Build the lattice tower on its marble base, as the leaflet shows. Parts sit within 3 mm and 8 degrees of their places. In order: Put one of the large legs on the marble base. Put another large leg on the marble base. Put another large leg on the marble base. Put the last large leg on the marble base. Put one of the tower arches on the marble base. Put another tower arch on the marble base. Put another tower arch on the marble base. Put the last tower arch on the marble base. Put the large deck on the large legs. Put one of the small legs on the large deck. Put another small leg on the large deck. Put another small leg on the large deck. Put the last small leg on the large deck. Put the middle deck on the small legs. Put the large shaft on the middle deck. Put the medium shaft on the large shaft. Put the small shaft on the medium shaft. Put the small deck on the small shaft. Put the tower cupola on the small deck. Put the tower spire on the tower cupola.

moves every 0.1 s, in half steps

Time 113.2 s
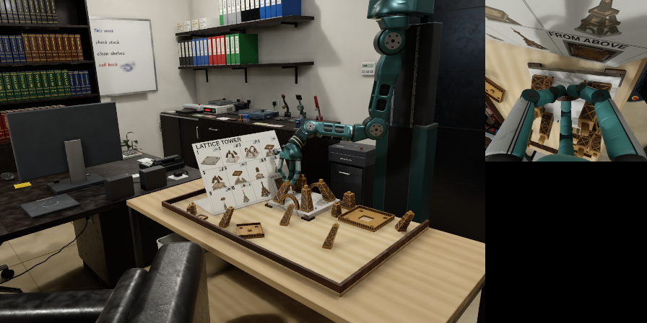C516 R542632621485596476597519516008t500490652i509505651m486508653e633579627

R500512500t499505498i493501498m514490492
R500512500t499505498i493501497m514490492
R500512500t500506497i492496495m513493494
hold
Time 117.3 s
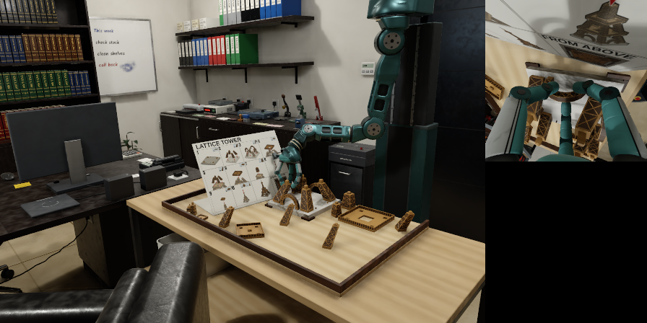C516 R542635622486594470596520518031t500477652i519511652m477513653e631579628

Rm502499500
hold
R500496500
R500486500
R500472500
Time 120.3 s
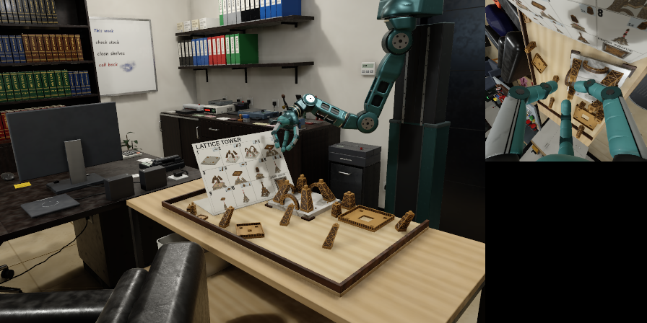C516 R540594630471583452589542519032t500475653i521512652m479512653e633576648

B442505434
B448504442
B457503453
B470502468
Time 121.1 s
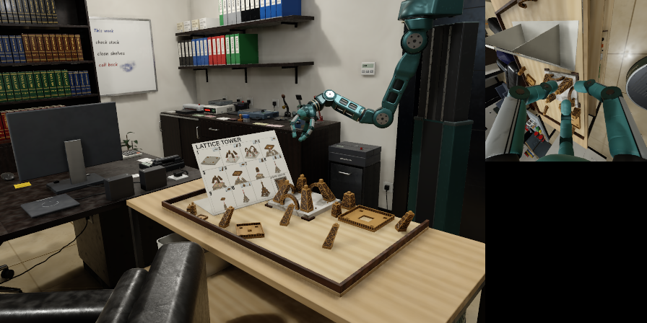C516 R563595672462583460591541499032t500475653i521512652m479512653e659576669

R505496505 B469503458
B461503447
B455504440
R506498500 B451504434
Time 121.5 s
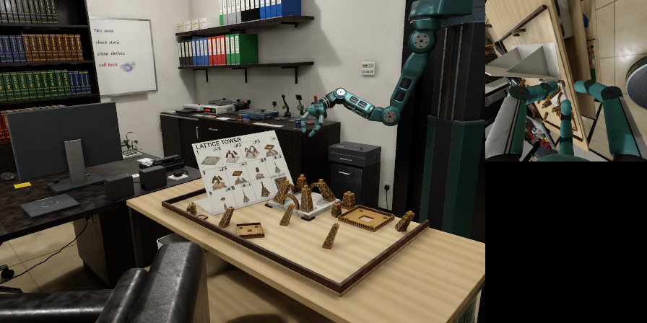C516 R582594699455583467589542484032t500475653i521512652m479512653e675576680

R498502496 B450504432
B451504432
B454504435
B459503444
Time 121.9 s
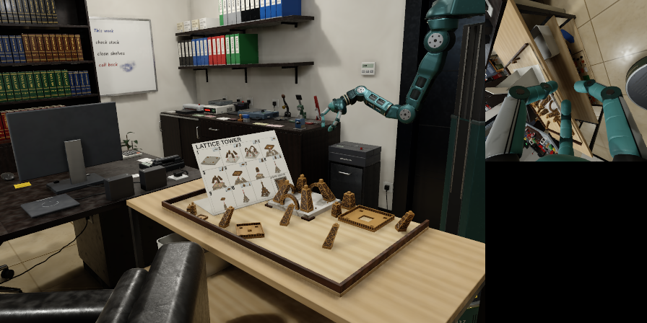C516 R613594728449583477584542465032t500475653i521512652m479512653e700576690

B467502455
B476502468
B486501482
R490504497 B497501495
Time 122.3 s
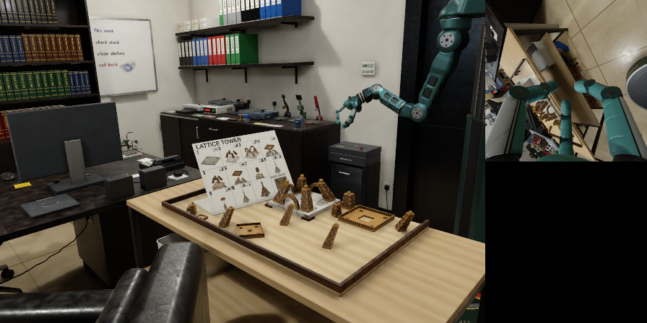C516 R632594740447583483579542456032t500475653i521512652m479512653e714576693

B508501492
B518501478
B529500459
R497502503 B539498443
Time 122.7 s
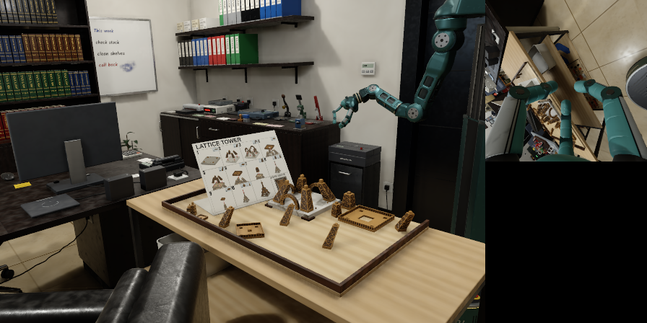C516 R627594745446583485578542454032t500475653i521512652m479512653e708576695

B548497433
B555496428
R497502504 B561495422
B565494418
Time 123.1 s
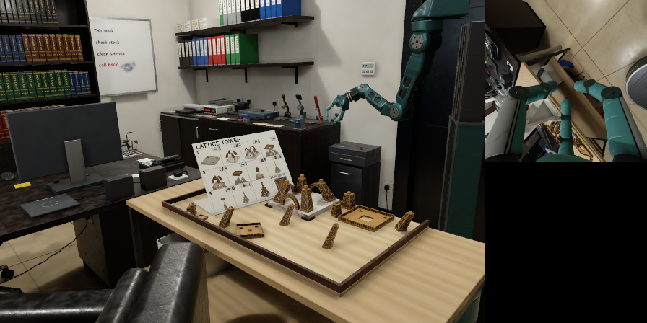C516 R622594773444583495568542439032t500475653i521512652m479512653e692576708

B567494416
B567493418
B565493422
B561494429
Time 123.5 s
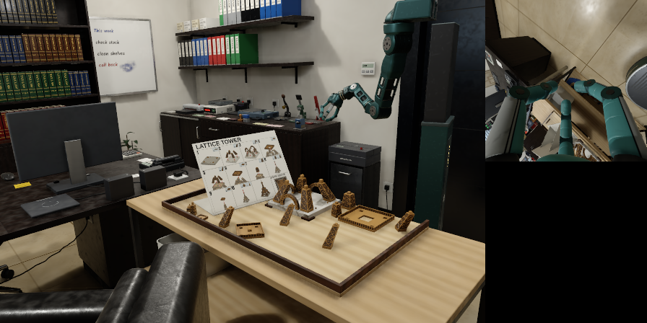C516 R623594808445583509551542425032t500475653i521512652m479512653e675576729

R503500500 B555495438
B548496447
B539496457
R502498497 B529497469
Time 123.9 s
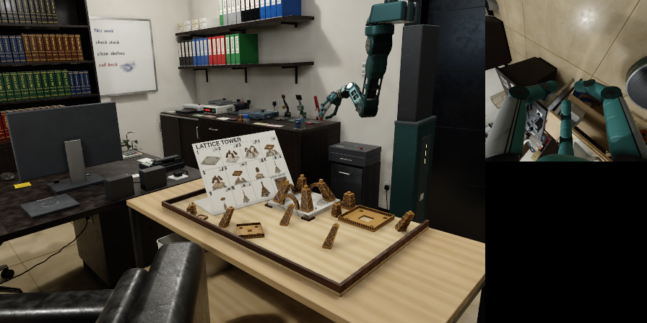C516 R628595833447583518537541417032t500475653i521512652m479512653e666575746

B518498483
R500496493 B508498497
R500496493 B502498503
B503498508
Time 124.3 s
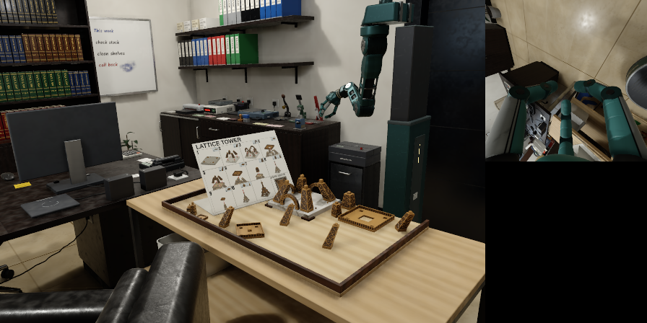C516 R628594838448583519535542416032t500475653i521512652m479512653e664576749

B506498515
B510498523
R494504506 B513498532
B516498541
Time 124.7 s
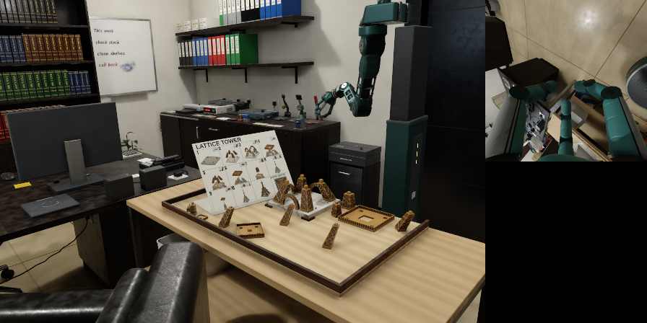C516 R619594838447583517540542418032t500475653i521512652m479512653e659576751

B518499550
R500498497 B520499558
B522500565
B524500571
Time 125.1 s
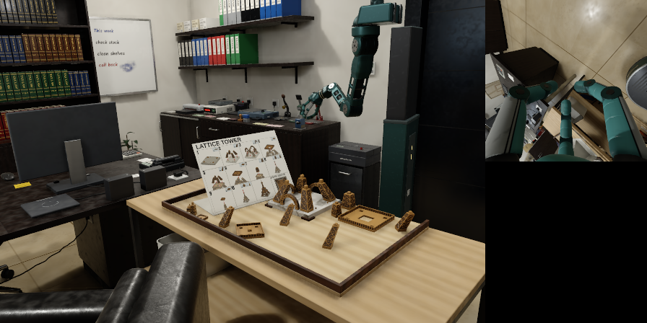C516 R596594834445583509550542424032t500475653i521512652m479512653e647576754

R497502500 B527501577
B529501582
B530502588
B532502592
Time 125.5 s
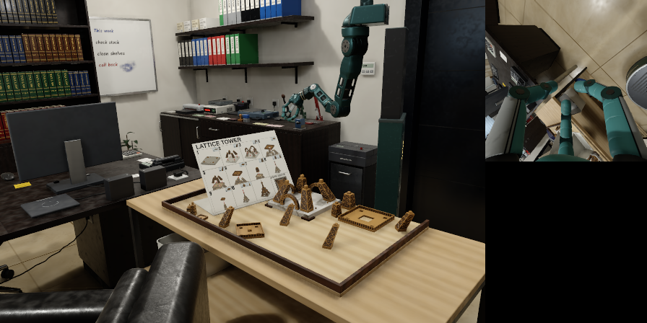C516 R563594824444583498565542436032t500475653i521512652m479512653e630576756

R498498497500498500500 B533503593
B534503595
B535504596
B536504596
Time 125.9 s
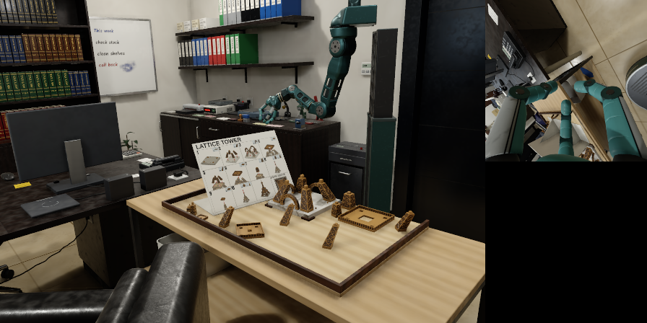C516 R527594801447583483579542455032t500475653i521512652m479512653e608576752

B536504595
B535504593
B535505592
B535505589
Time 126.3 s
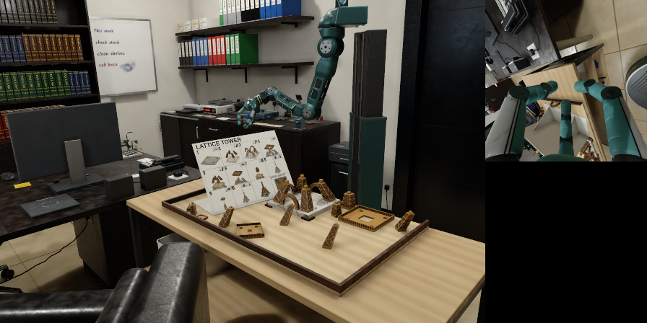C516 R496594768453583470588542477032t500475653i521512652m479512653e588576743

B534505585
R500500500 B533504580
B532504576
B530504571
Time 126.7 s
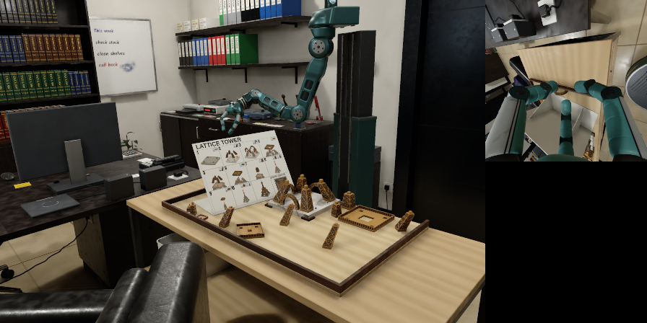C516 R476594731462583459591542500032t500475653i521512652m479512653e571576729

B528504567
R502500500 B527503561
B525503555
B522503551
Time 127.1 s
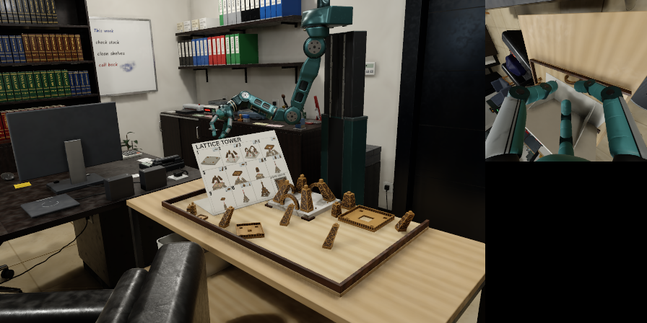C516 R467594699471583453589542518032t500475653i521512652m479512653e561576716

B519503546
R502498501500502500500 B517503540
B515502534
R501498503 B512502527
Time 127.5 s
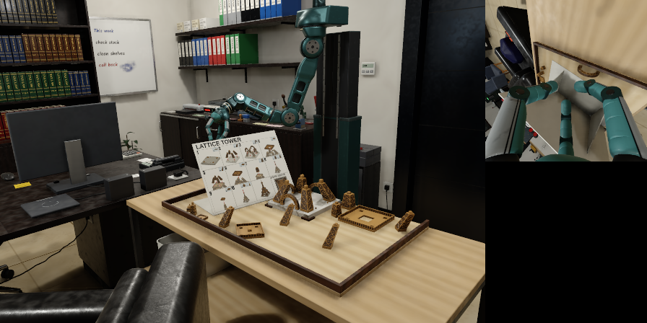C516 R465594677477583450586541529032t500475653i521512652m479512653e555576706

R501500503 B509502521
B506502516
R501498503 B503502510
R501498503
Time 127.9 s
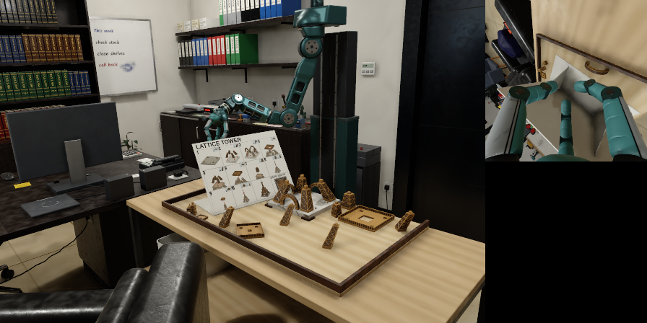C516 R464594669479583449585541533032t500475653i521512652m479512653e553576702

hold
hold
hold
hold
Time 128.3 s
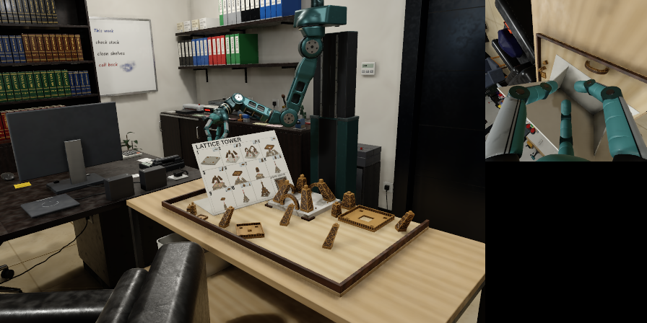C516 R464594669479583448585542533032t500475653i521512652m479512653e553576702

hold
hold
hold
R501504498504496500500 B500500500
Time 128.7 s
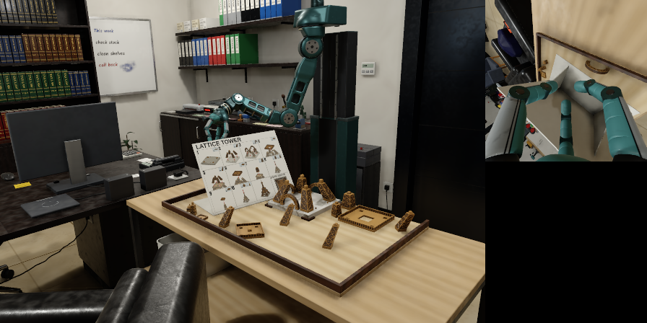C516 R464594669479583448585542533032t500475653i521512652m479512653e553576702

R502512497509492501500
R505522491515484502500
R507532488521476503500
R509542485530466504500
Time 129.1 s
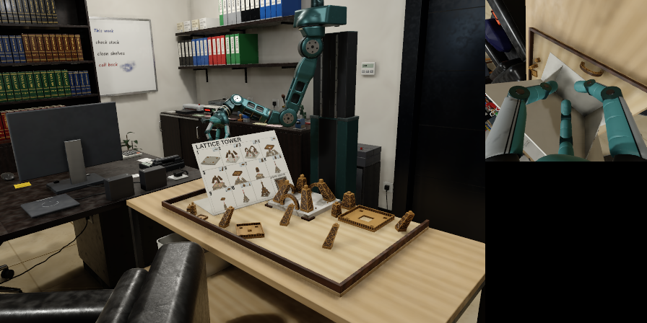C516 R466599667484588456580538547032t500475653i521512652m479512653e552575701

R510552483537456504500
R512560479543448502500
R513564478542444499500
R514568480539446497500
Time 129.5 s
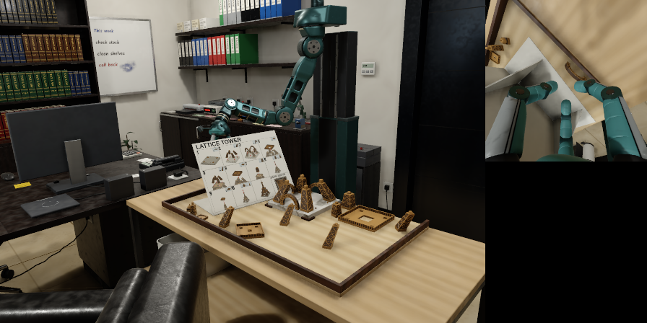C516 R468612664495598480555520581032t500475653i521512652m479512653e546572697

R515568483534450497500
R512564488524462498500
R509556493515476497500
R504540498508488498500
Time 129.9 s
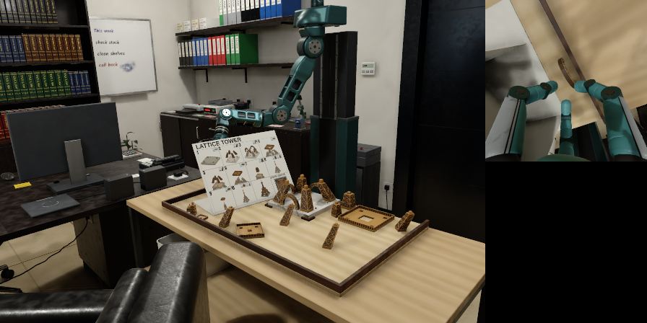C516 R471626662500600499529501596032t500475653i521512652m479512653e541570693

R501524498
R500512500
R502504501499500502500
hold
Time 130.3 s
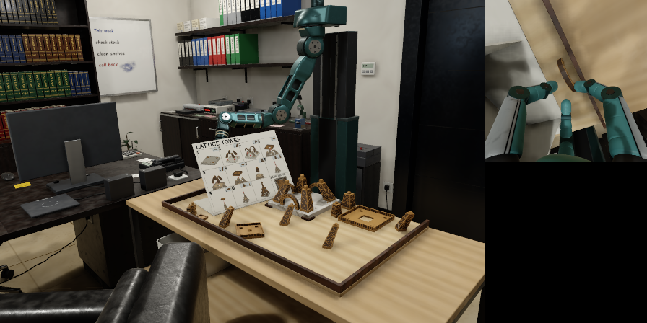C516 R471630662500600500527500596032t500475653i521512652m479512653e541570692

hold
hold
R500504500
R499510502
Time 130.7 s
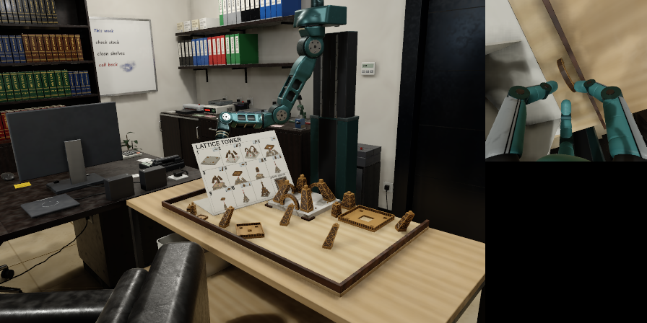C516 R471630662500600500527500596032t500475653i521512652m479512653e541570693

R499520502501500498500
R499528502
R499530502
R502530501
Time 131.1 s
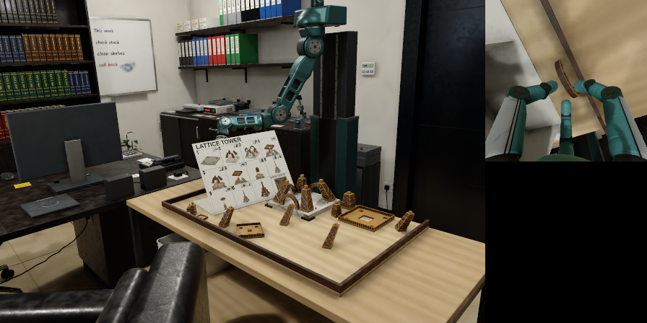C516 R471636662501600500527500596032t500475653i521512652m479512653e540569692

R500522500
R500514500
hold
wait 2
Rt500506500i496498500m505497500
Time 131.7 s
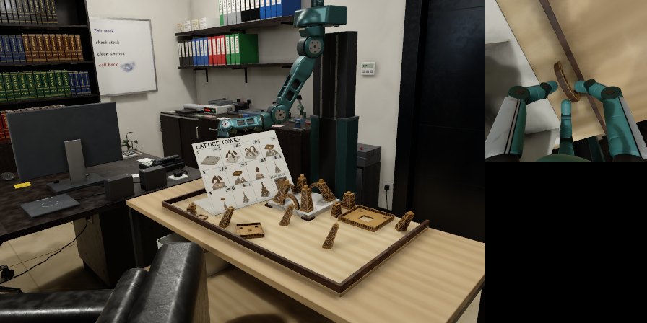C516 R471639662500600500527500596032t500475653i521512652m479512653e539569692

hold
Rt500506500m505497500
Rt500506500i496498500m505497500
Rt500505500i496498500m505497500
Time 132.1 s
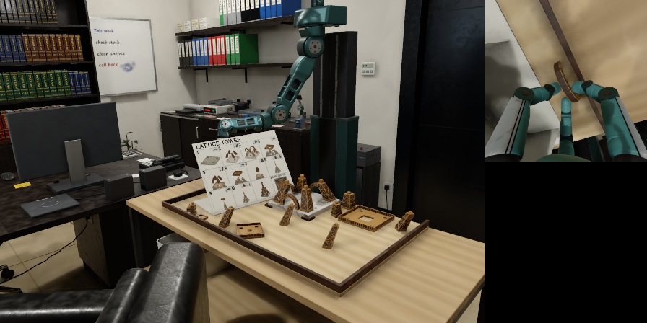C516 R471639662500600500527500596021t500482653i517510652m484509653e540569692

Rt500506500i496498500m505497500
Rt500506500i496498500m505497500
Rt500501500i500500499m505497500
Ri500500499m506497499
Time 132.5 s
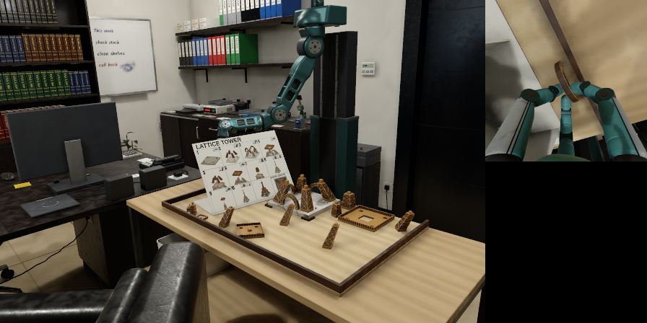C516 R471638662500600500527500596012t500488653i515509653m489507654e540569692

Rt500503499i498499499m503499499
Rt500507497i493496497m506497496
Rt500510496i488493495m509495494
R500498500m510494494
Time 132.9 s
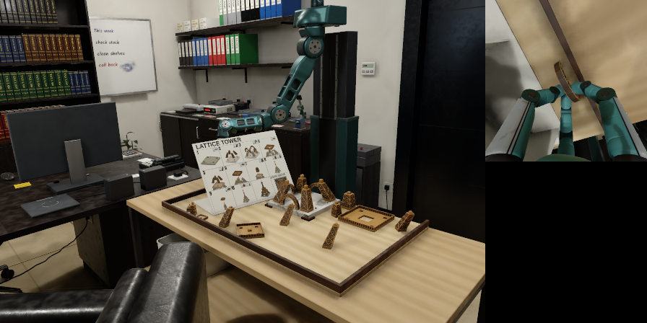C516 R471639662500600500527500596008t500491652i516509653m492505652e540569692

R500494500
R500486500
R500480500i488493494m507496495
R500478500
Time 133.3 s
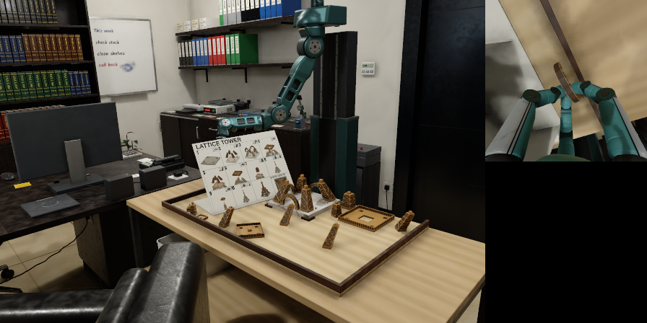C516 R471636662500600500527500596006t500492652i516509653m493504651e540569693

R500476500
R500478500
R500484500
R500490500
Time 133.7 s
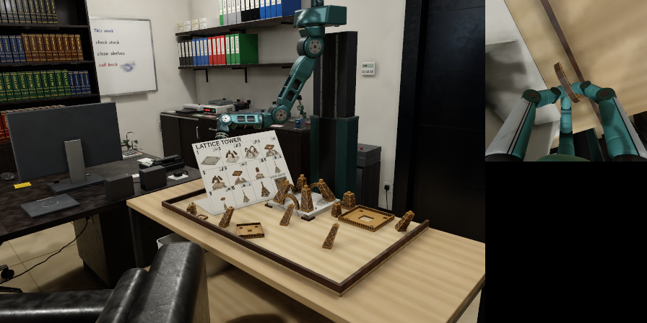C516 R471632662500600500527500596006t500492651i516509653m493504650e540570693

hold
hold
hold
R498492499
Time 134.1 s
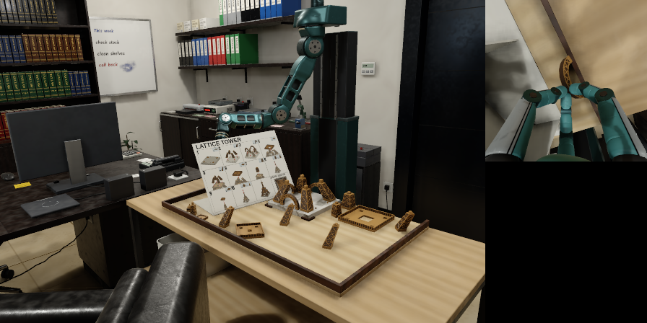C516 R471631662500600500527500596003t500493651i513508652m493504651e540570693

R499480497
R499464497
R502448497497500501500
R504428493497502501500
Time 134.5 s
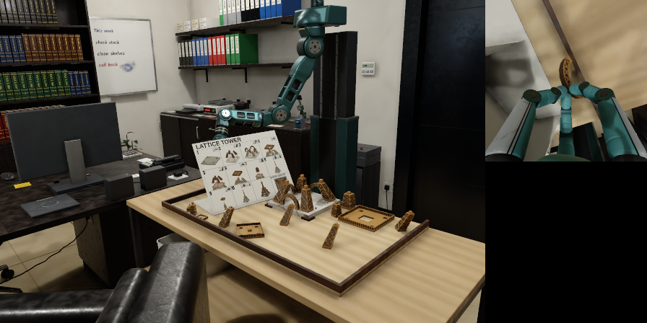C516 R471624662500600499527501596003t500493651i513508652m493504651e541570693

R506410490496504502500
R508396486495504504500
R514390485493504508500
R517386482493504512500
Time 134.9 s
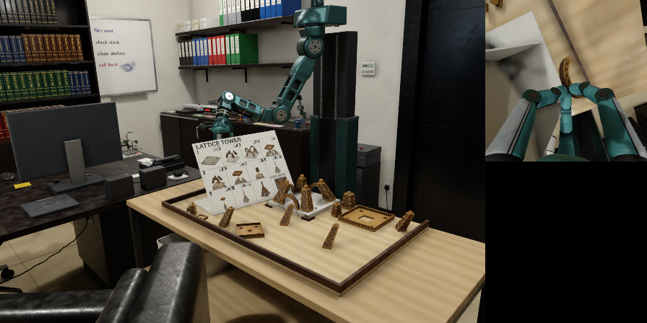C516 R473602659496600495530506595003t500493651i513508652m493504651e541570692

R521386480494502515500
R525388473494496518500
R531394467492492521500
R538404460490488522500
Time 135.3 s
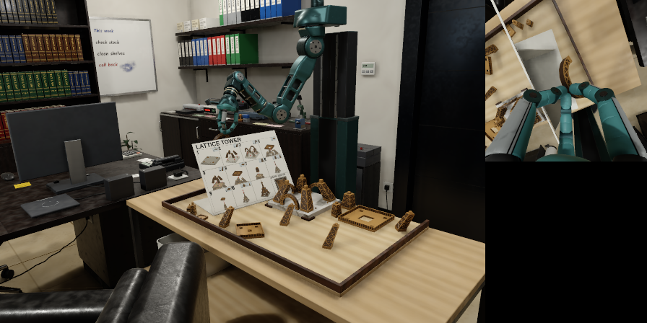C516 R478578653482598490527515595003t500493651i513508652m493504651e540569689

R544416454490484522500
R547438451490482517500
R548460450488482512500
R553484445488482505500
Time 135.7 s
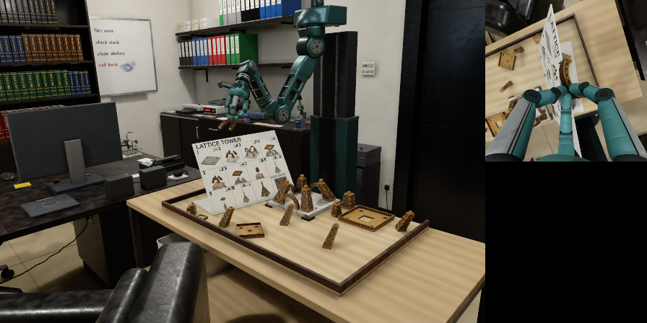C516 R488564643471593479512525596003t500493651i513508652m493504651e541569685

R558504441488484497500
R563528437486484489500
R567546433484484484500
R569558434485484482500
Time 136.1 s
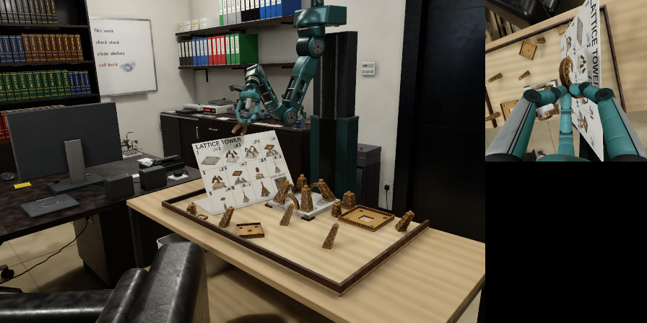C516 R502568629480592467502534594003t500493651i513508652m493504651e550573684

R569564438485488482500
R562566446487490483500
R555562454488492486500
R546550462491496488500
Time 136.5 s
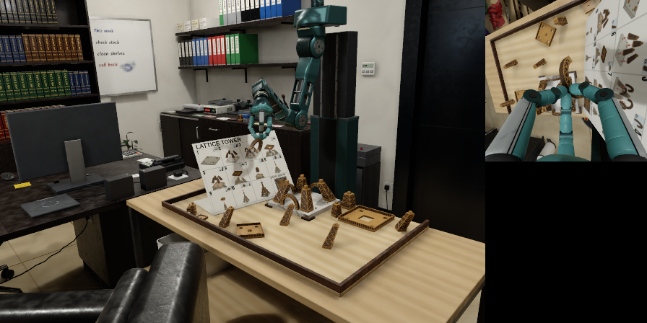C516 R516582616494590457500543590003t500493651i513508652m493504651e562577688

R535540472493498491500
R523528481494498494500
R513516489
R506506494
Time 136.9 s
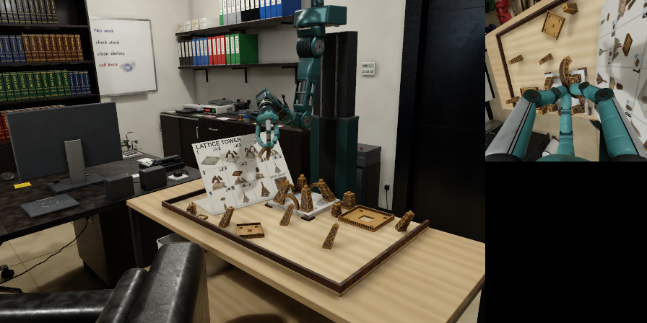C516 R522589611499589454501546589003t500493651i513508652m493504651e567578690

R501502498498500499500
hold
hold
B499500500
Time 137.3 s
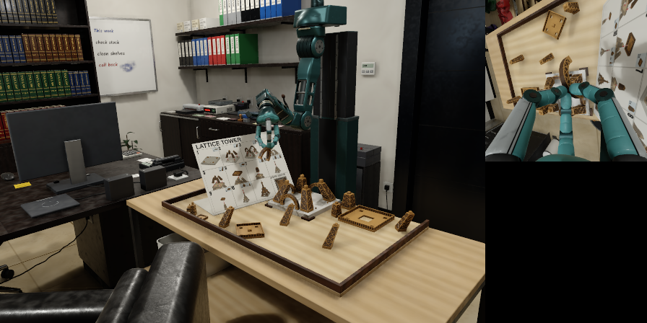C516 R522589611500588453501547588003t500493651i513508652m493504651e567578690

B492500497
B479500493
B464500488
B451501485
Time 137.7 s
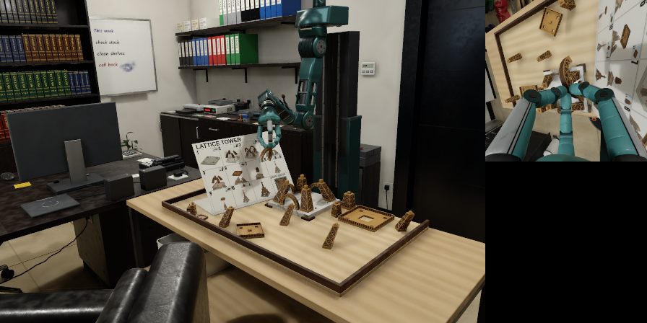C516 R525590617499589454503547588003t500493651i513508652m493504651e573578696

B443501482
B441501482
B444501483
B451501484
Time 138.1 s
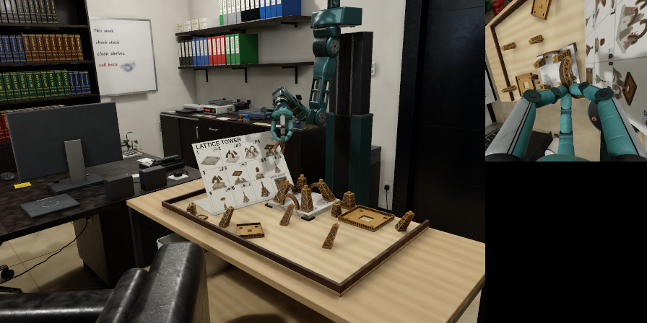C516 R540588638496588453508547588003t500493651i513508652m493504651e591578713

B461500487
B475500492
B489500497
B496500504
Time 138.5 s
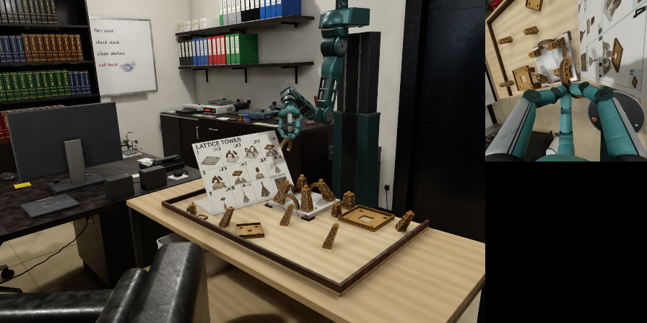C516 R548588647494588453510547588003t500493651i513508652m493504651e600578721

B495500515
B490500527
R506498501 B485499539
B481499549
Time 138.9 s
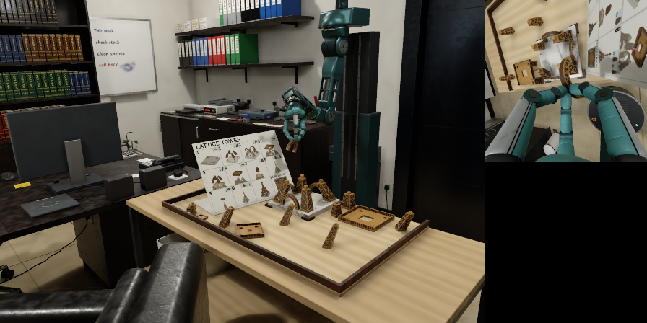C516 R557589642499588453504547588003t500493651i513508652m493504651e605578721

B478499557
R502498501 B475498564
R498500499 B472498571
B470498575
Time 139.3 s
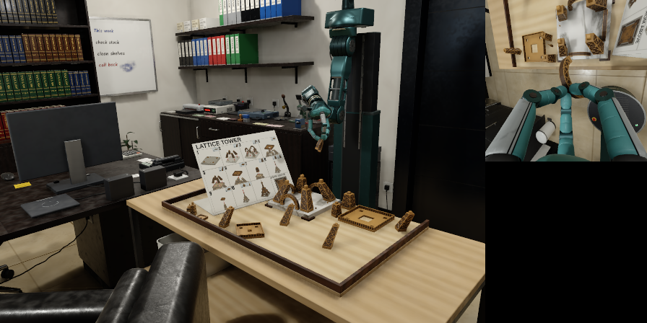C516 R586589637507588454487547587003t500493651i513508652m493504651e618578723

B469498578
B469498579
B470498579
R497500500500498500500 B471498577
